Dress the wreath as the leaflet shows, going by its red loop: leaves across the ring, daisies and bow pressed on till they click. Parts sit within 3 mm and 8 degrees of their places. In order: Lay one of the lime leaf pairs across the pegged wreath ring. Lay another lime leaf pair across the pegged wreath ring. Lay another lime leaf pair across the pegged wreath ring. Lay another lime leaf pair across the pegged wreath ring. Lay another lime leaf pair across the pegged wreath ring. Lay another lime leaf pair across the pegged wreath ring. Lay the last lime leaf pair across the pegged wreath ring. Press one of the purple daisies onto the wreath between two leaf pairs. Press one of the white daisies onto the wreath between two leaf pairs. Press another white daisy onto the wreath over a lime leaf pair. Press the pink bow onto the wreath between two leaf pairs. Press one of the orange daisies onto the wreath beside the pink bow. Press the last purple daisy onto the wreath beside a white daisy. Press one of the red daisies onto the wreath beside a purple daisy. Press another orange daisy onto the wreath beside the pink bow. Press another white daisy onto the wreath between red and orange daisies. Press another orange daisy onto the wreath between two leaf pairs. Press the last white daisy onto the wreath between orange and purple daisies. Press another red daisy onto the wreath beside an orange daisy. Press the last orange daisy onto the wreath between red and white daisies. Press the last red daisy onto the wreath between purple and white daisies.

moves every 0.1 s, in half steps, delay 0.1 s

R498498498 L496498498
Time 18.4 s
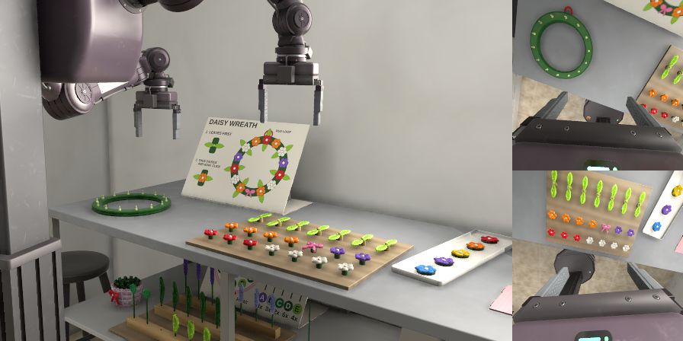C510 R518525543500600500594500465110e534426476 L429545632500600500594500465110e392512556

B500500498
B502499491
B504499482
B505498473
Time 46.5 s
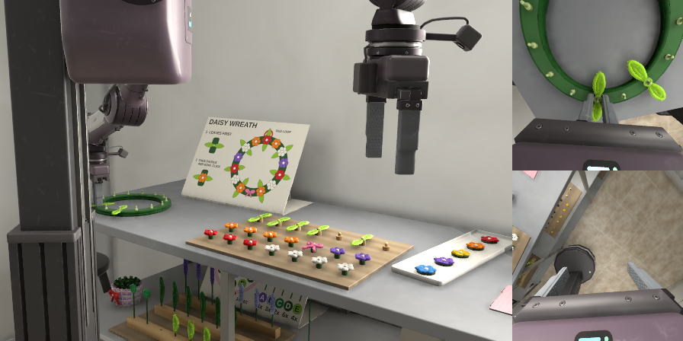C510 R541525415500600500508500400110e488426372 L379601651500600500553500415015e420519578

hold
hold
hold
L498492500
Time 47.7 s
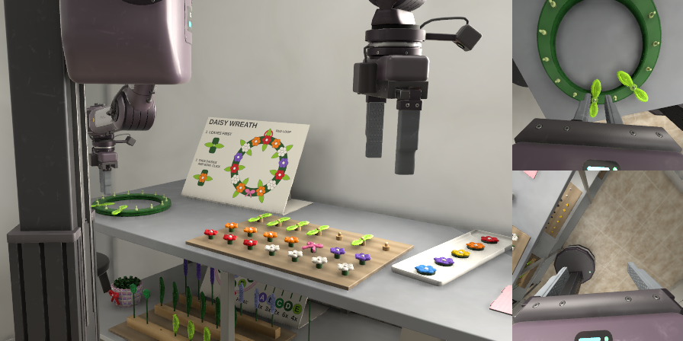C510 R541525415500600500508500400110e488426372 L389591655500600500555500416029e428523576

L605500523500494498500
L608498517500494500500
L606498509500494500500
L606500501500494498500
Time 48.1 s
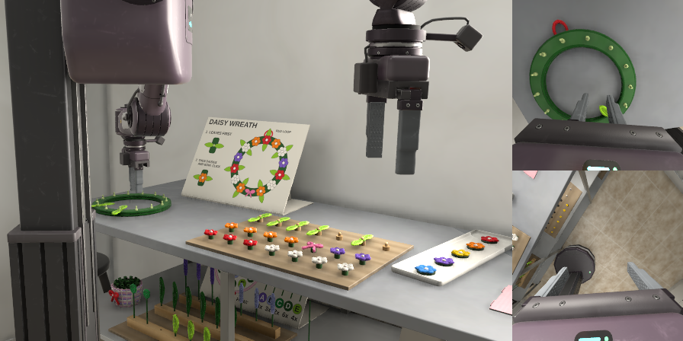C510 R542525415500600500508500400110e488426372 L413591660500600500559500419032e438526574

L606500495500494498500
L606500489500494500500
L607498481500494500500
L605498473500494498500
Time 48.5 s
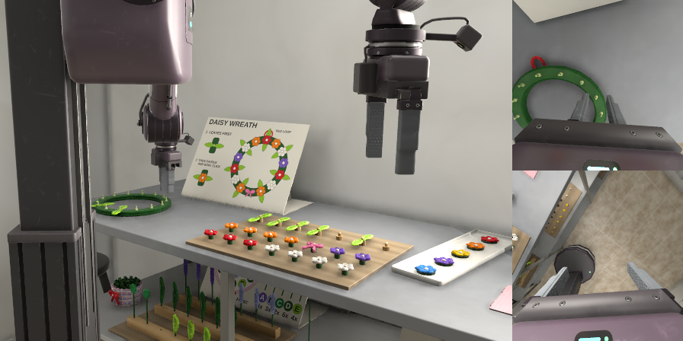C510 R541525415500600500508500400110e488426372 L434591659500600500562500421032e444529570

L603500467500494498500
L599500461500494500500
L595500455500494500500
L594500449500496498500
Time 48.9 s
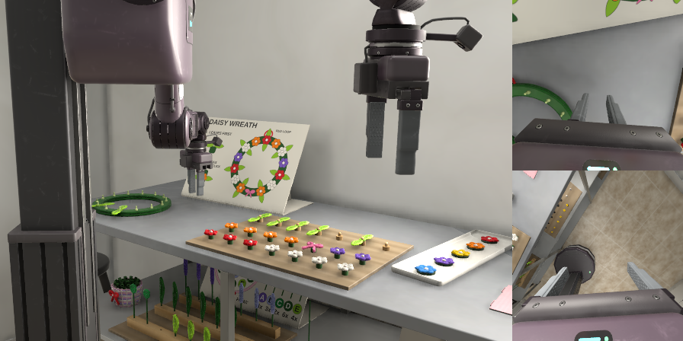C510 R541525415500600500508500400110e488426372 L457591651500600500566501425032e450531562

L594498445500496498500
L592498443500494500500
L588500441500494500500
L586500437498494498500
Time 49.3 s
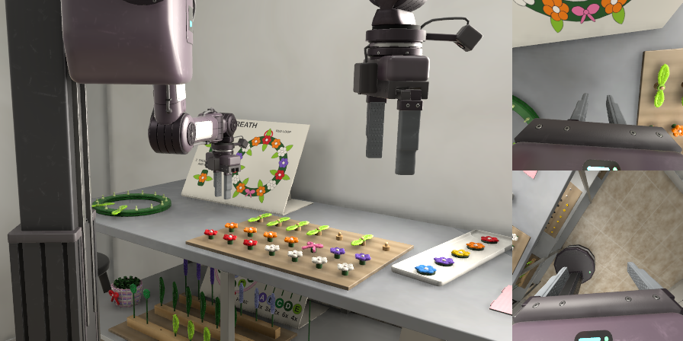C510 R541525415500600500508500400110e488426372 L478591639500600501569501427032e451532553

L586500437498494498500
L586500435500494500500
L582500432500494500500
L582500430500494498500
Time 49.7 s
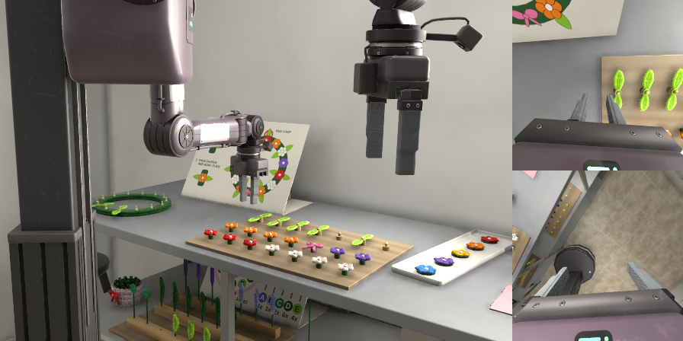C510 R541525415500600500508500400110e488426372 L500591623499600501572501431032e450533547

L584498431498494498500
L582498432498494498500
L582500432500494500500
L584500433500496500500
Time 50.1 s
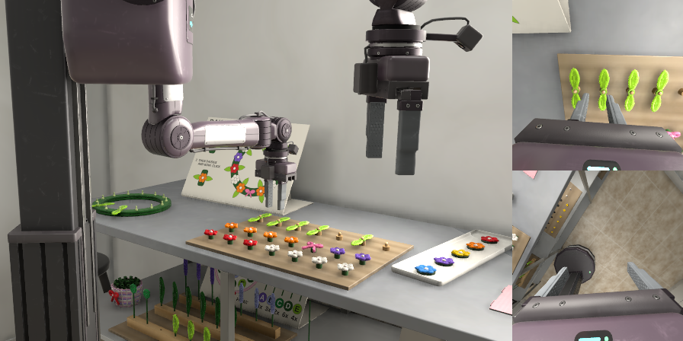C510 R541525414500600500508500400110e488426372 L516591609500600500575500434032e450533547

L584498435500496498500
L576498440500494498500
L562500452
L545500467498498500500
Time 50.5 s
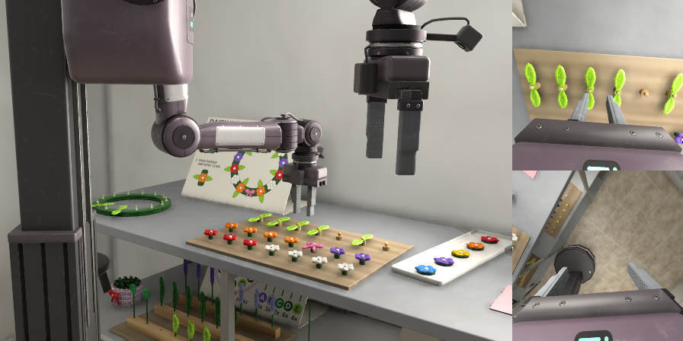C510 R542525414500600500508500400110e488426372 L536591593500600501578501438032e457532550

L529498479498498500500
L514498488
L504498496500500498500
hold
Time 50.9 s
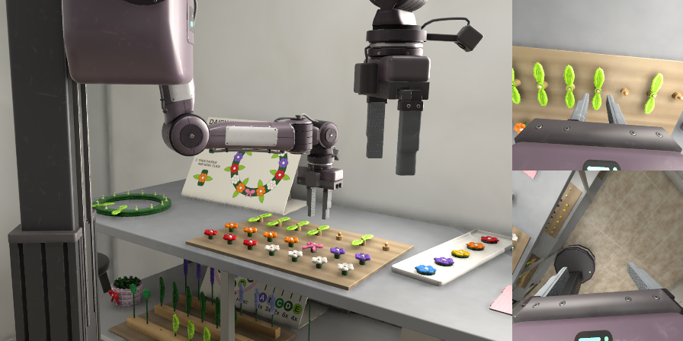C510 R542525414500600500508500400110e488426372 L542591589500600500579500439032e460532550

hold
hold
hold
L498510502
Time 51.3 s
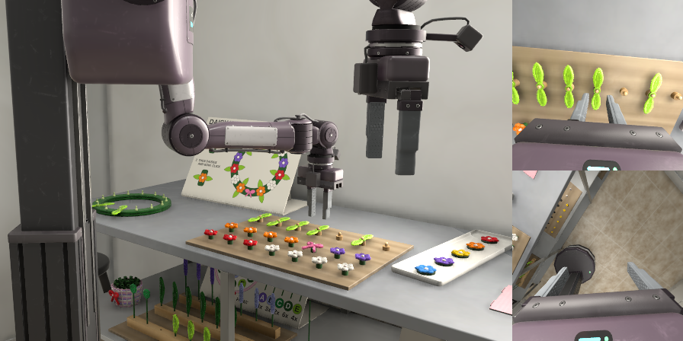C510 R541525414500600500508500400110e488426372 L542591589500600500579500439032e459532550

L498522504
L498528504
L498530502
L498526500
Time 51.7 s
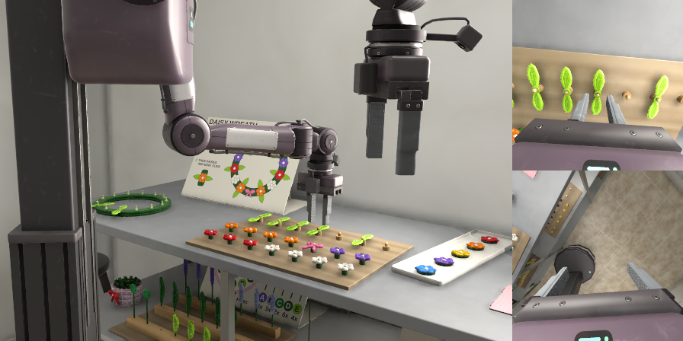C510 R541525414500600500508500400110e488426372 L541596590500600500579500439032e460532550

L498518500
L498510502
L498506502
hold
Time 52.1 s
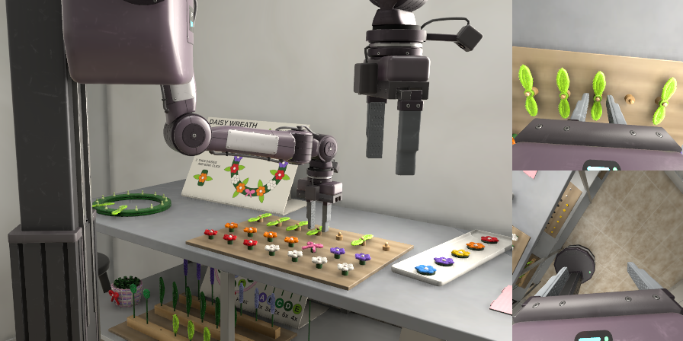C510 R541525414500600500508500400110e488426372 L541600590500600500579500439032e461532550

hold
L498498500500500500478
hold
hold
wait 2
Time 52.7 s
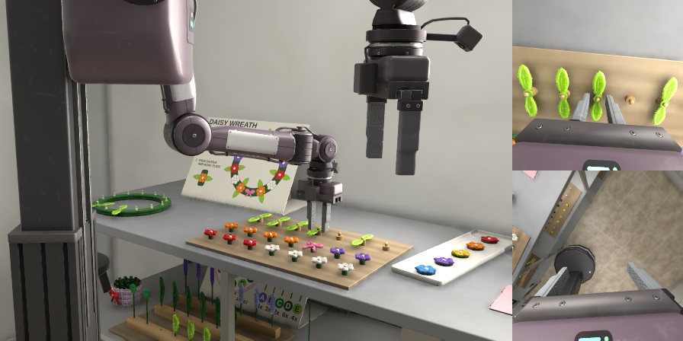C510 R541525414500600500508500400110e488426372 L541600590500600500579500439015e461532550

hold
hold
L498500502500500500493
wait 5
L498498502
hold
hold
L498486502
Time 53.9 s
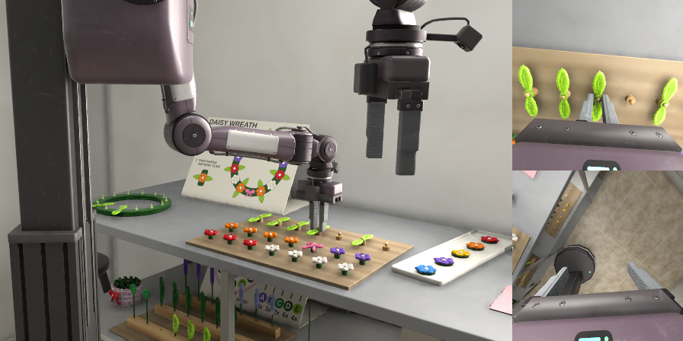C510 R542525414500600500508500400110e488426372 L541600590500600500579500439015e461532550

L498474502
L494464502
L490462506
L475472517500504500500
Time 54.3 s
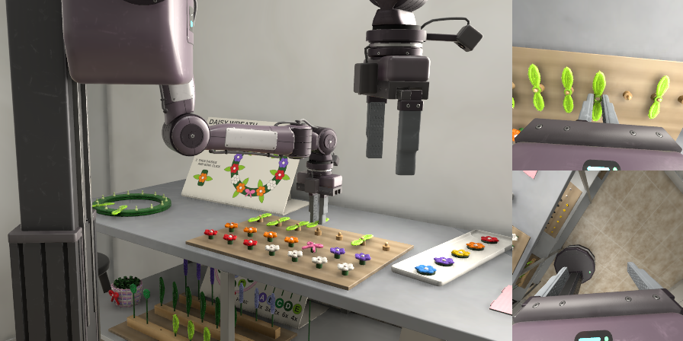C510 R541525414500600500508500400110e488426372 L540593590500600501579500439015e459532550

L457486529498508500500
L433494544498514500500
L414498557500518500500
L408500563500518500500
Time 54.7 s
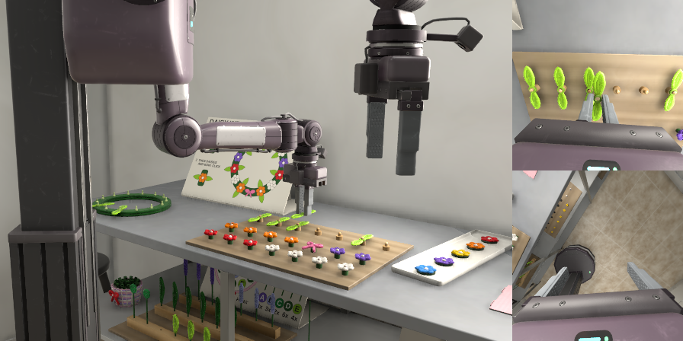C510 R542525414500600500508500400110e488426372 L527591600501600500572500431015e453533548

L408500563500518500500
L408500561500518502500
L410500561502518502500
L408500563500518500500
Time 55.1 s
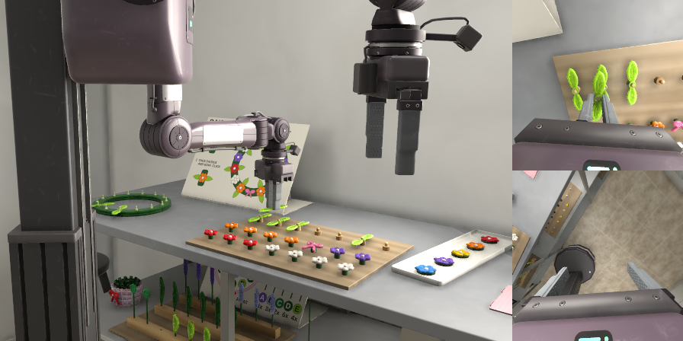C510 R541525414500600500508500400110e488426372 L507591614500600500562500422015e449533544

L408500563500518500500
L408500563500518500500
L408498563502516500500
L408498563502516500500
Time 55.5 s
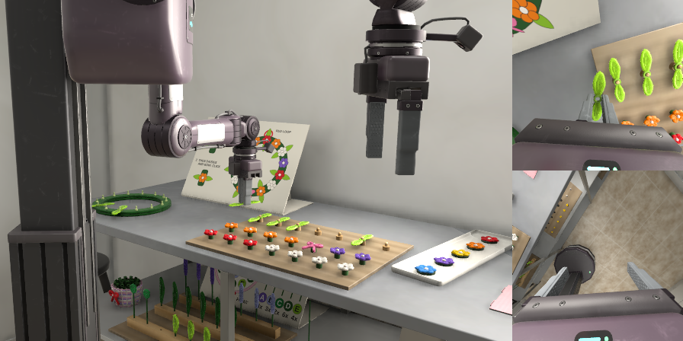C510 R541525415500600500508500400110e488426372 L488591628501600500551500414015e451533545

L408500563500518502500
L408500561500518500500
L408500561500518500500
L408498563500518500500
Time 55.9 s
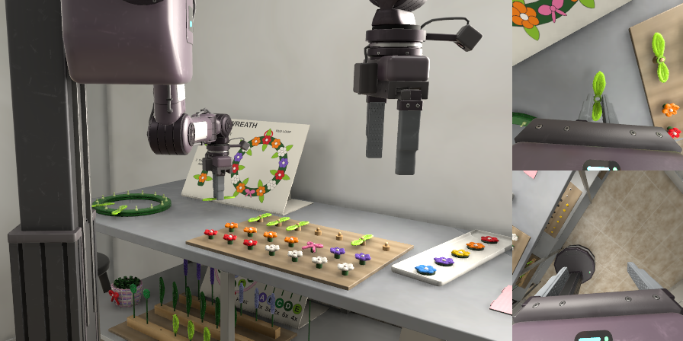C510 R541525415500600500508500400110e488426372 L468591642501600500538499408015e452532554

L408498563502518502500
L408498561502518502500
L408498561500518500500
L408498561500518500500
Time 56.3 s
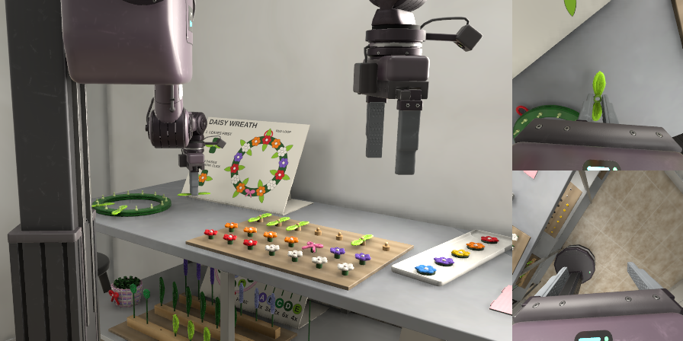C510 R541525415500600500508500400110e488426372 L448591656500600500525499403015e447529568

L410498559502518500500
L422498552502514500500
L441498538502510500500
L461498525502508500500
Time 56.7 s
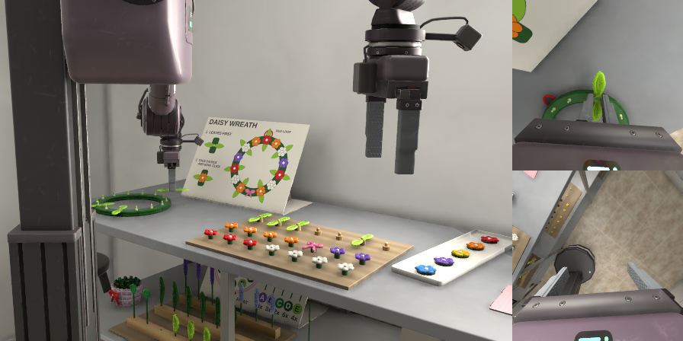C510 R541525415500600500508500400110e488426372 L431591667501600500514500401015e440524580

L476498513
L488498506500502502500
hold
hold
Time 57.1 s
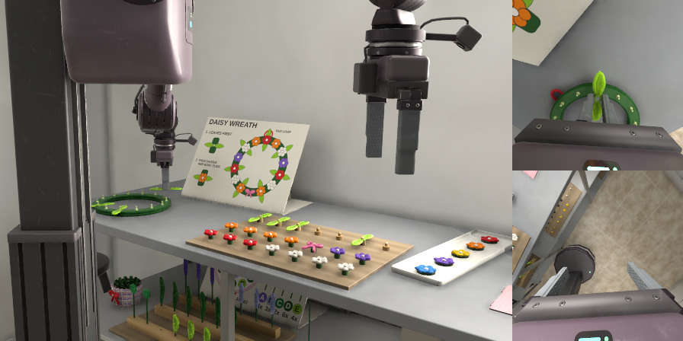C510 R541525415500600500508500400110e488426372 L428591669500600500512500401015e438522583

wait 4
L498498496
hold
hold
hold
